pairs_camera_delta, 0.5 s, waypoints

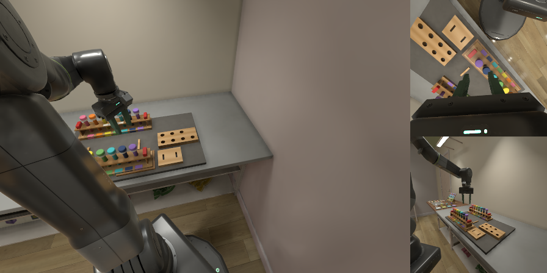R -301 -38 617, 0 70 71, -42 65 -64, 42. Base. Camera 654, 0 -70 -71

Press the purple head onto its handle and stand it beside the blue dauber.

done
